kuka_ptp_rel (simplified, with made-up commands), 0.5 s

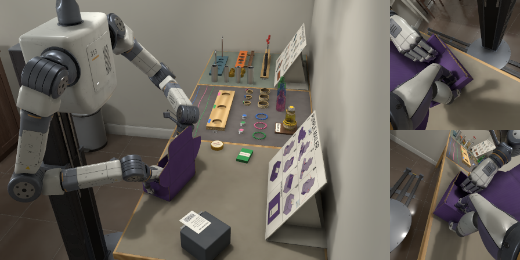R joints -21 15 -19 117 39 -65 -54, 287 -61 851, 3 7 -100, 33 94 8, 23, tips 15 33 122, 21 71 125, 4 72 125, -12 71 122, -28 68 109. L joints 26 34 -63 105 56 -78 -58, 343 107 853, 10 28 -95, 41 86 30, 4, tips 16 -37 123, 20 -57 123, 4 -56 123, -12 -54 120, -27 -60 109. Torso joints 861. Base. Camera 674 -1061 1765, -19 83 -53, 98 20 -3

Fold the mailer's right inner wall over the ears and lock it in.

R: PTP_REL {A1 -0.13, A2 -0.12, A3 -0.19, A4 0.47, A5 -0.01, A6 0.23, A7 0.02}
R: GRIP(5.0)
R: SET_thumb({thumb_x 1.3, thumb_y 8.1, thumb_z -2.3})
R: SET_index({index_x 0.3, index_y -5.0, index_z -0.8})
R: SET_middle({middle_x -0.1, middle_y -3.8, middle_z -0.2})
R: SET_ring({ring_x 0.0, ring_y -1.5, ring_z -0.1})
R: SET_little({little_x -0.1, little_y -1.9, little_z 0.0})
L: PTP_REL {A1 0.17, A2 0.42, A3 0.43, A4 1.32, A5 0.66, A6 -0.26, A7 0.18}
L: GRIP(0.0)
L: SET_thumb({thumb_x -0.3, thumb_y 0.0, thumb_z 1.1})
L: SET_index({index_x 0.4, index_y 1.5, index_z 0.3})
L: SET_middle({middle_x 0.5, middle_y 1.3, middle_z -0.2})
L: SET_ring({ring_x -0.2, ring_y 1.7, ring_z -0.5})
